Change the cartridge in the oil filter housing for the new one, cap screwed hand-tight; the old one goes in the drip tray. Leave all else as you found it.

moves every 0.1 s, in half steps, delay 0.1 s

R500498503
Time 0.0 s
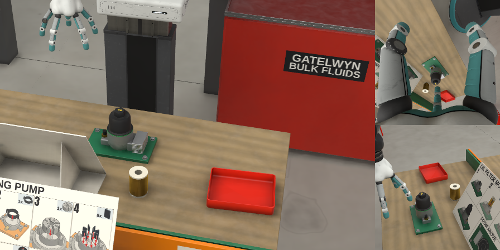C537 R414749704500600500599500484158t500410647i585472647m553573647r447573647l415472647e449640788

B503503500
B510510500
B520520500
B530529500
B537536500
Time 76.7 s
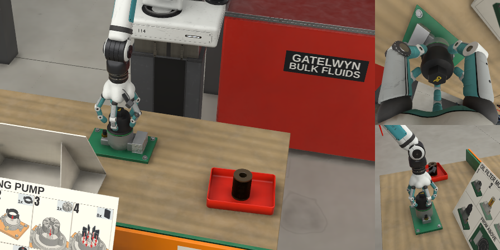C537 R458796655500600500405500532078t500453647i545485646m528538647r472538646l455486646e475653716

R499498501500396500500
R500498503499396499500
R500498503499396499500
R499498501500396500500
R499498501500396500500
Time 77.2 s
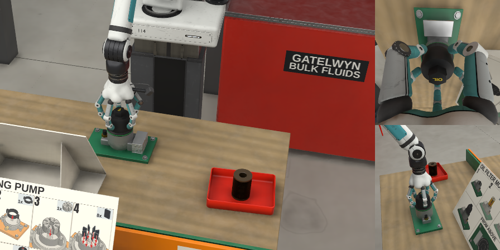C537 R458796655500600500420500440078t500453647i545485646m528538647r472538646l455486646e475653716

R500500503500396500500
R500498503500396500500
R499498501500396500500
R499498501500396500500
R499498501500396500500
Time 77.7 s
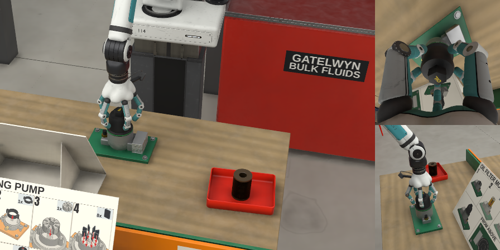C537 R458796655500600500505500400078t500453647i545485646m528538647r472538646l455486646e475653716

R500498503500394500500
R500498503500394500500
R500498503500396500500
R499498501500396500500
R499500501500394500500
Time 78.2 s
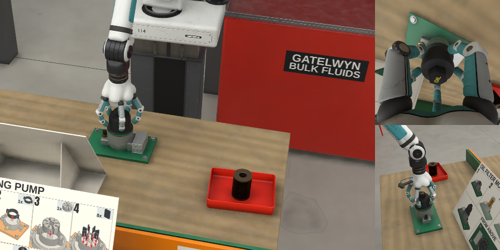C537 R458796655500600500586500449078t500453647i545485646m528538647r472538646l455486646e475653716

R499500501500410500500
R500498503500452500500
R498498504500486500500
hold
hold
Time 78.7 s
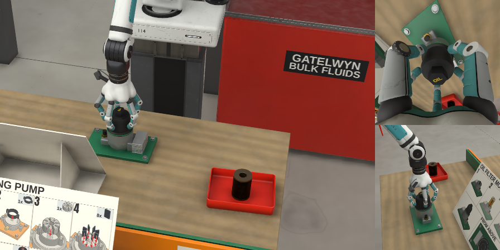C537 R458796655500600500599501488078t500453647i545485646m528538647r472538646l455486646e475653716

R499498501499502499500t500503500i498501500m498498500r502498500l502501500
R499498501499504499500t500507500i495502500m496495500r504495500l506502500
R500498503500506500500i491503500m494493500r505493500l509503500
R500498503500508500500t500505500i496501500m497496500r503496500l505501500
R500498503500522500500t500501500i499500500m500501500r500501500l505501500
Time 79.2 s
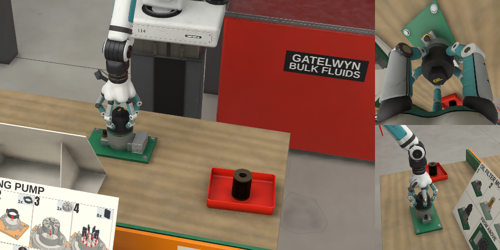C537 R458796655500600500599500484068t500459647i540487647m525534647r475534647l460487647e475653716

R499498501500542500500t500513495i484506494m489486494r510486494l517505494
R499500501500570500500t500526489i467511484m478471483r520472484l533510484
R500498503500594500500t500535482i456515473m472462472r527462473l543514472
R500498503500604500500r526464475l542513474
R499498501500606500500t500533483i457513474m473463473
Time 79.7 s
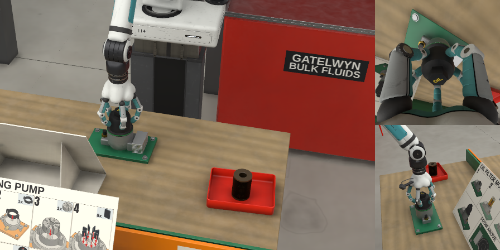C537 R458796655500600500566500425063t500461646i538488646m523533646r477532645l463488646e475653716

R499496501500606500500m474463474l542514475
R499496501500606500500
R499496501500608500500
R500496500499608501500
R500496500499606501500
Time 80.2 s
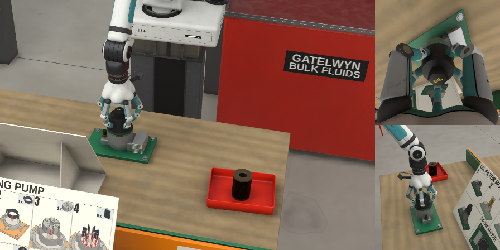C537 R458796655500600500473500404063t500461646i538488646m523532646r477532645l463488646e475653716

R499496501500606500500
R499496501500606500500
R499496501500606500500
R499496501500606500500
R497496500500606500500
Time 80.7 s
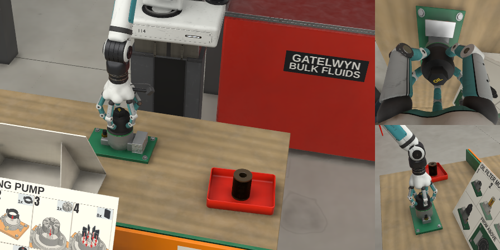C537 R459796655500600500405500470063t500461646i538488646m523532646r477532645l463488646e475653716

R497496500500606500500
R497496500500608500500
R499496501500604500500
R497496503500590500500
R497496503500572500500
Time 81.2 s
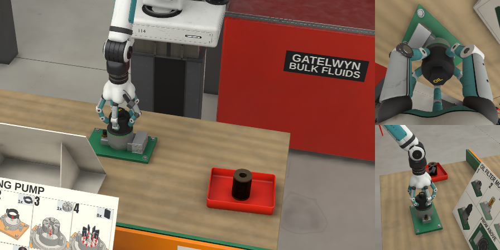C537 R459796655500600500420500559063t500461646i538488646m523532646r477532645l463488646e475653716

R497496503500550500500
R497496503500532500500
R497496503500526500500
R497496503500524500500
R497496503500524500500
